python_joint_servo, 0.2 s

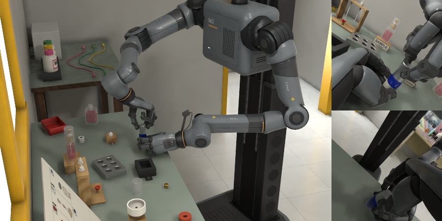R joints 69 22 -65 74 106 -103 -108, 488 11 92, -1 -1 -100, -99 11 0, 20, tips 17 27 124, 25 62 124, 6 65 125, -13 42 57. L joints -14 21 -32 111 26 -14 61, 490 25 35, 24 -91 -33, -97 -25 -1, 19, tips 17 -26 123, 25 -62 125, 6 -61 124, -14 -43 56. Torso joints 667. Base. Camera 1180 1387 884, -45 -78 -43, -86 50 -1
right.servo_j([1.205, 0.384, -1.136, 1.286, 1.849, -1.801, -1.887])
right.gripper.move(0.020)
right.move_thumb(0.017, 0.027, 0.124)
right.move_index(0.025, 0.062, 0.124)
right.move_middle(0.006, 0.065, 0.125)
right.move_ring(-0.013, 0.042, 0.057)
left.servo_j([-0.240, 0.359, -0.567, 1.941, 0.462, -0.241, 1.059])
left.gripper.move(0.019)
left.move_thumb(0.017, -0.026, 0.123)
left.move_index(0.025, -0.062, 0.125)
left.move_middle(0.006, -0.061, 0.124)
left.move_ring(-0.014, -0.043, 0.056)
torso.move(0.667)
base.move(0.000, 0.000, 0.000)

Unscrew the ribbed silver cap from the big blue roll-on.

right.servo_j([1.170, 0.462, -1.120, 1.367, 1.880, -1.669, -1.681])
right.gripper.move(0.031)
right.move_thumb(0.017, 0.021, 0.123)
right.move_index(0.026, 0.069, 0.124)
right.move_middle(0.006, 0.072, 0.124)
right.move_ring(-0.013, 0.042, 0.060)
left.servo_j([-0.239, 0.357, -0.567, 1.936, 0.462, -0.246, 1.060])
left.gripper.move(0.004)
left.move_thumb(0.024, -0.071, 0.101)
left.move_index(0.023, -0.035, 0.111)
left.move_middle(0.006, -0.040, 0.113)
left.move_ring(-0.013, -0.043, 0.056)
